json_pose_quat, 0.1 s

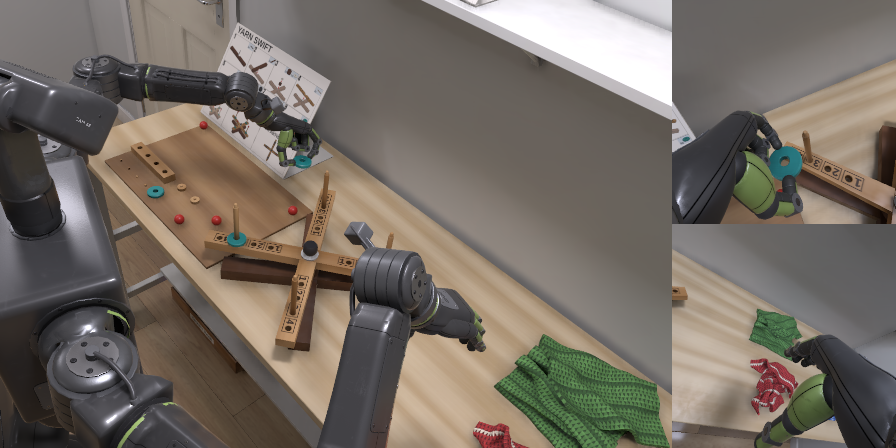R 459 -315 366, 0 0 -100, 100 0 0, 96, tips 15 -12 123, 21 106 124, 4 106 125, -13 107 122, -28 104 102. L 564 314 208, 8 -39 -92, -98 -21 0, 22, tips 17 -21 107, 17 -72 108, 6 -45 63, -10 -42 56, -22 -41 51. Base. Camera 74 -659 1023, 39 63 -67, 89 -45 9
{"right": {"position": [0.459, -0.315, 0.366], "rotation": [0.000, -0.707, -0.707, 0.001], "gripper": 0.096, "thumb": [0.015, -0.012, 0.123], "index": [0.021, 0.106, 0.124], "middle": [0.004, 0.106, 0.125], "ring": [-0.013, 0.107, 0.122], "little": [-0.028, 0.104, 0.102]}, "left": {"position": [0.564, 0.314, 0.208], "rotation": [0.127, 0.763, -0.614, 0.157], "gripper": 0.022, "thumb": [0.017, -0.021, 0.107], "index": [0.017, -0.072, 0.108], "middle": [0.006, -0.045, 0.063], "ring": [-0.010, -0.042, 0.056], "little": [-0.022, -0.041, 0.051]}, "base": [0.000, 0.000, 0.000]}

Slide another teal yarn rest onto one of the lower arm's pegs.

{"right": {"rotation": [0.001, -0.707, -0.707, 0.001]}, "left": {"position": [0.600, 0.291, 0.207], "rotation": [0.129, 0.740, -0.642, 0.152], "gripper": 0.007, "thumb": [0.017, -0.026, 0.106], "index": [0.017, -0.067, 0.106], "middle": [0.006, -0.044, 0.063], "little": [-0.021, -0.041, 0.051]}}
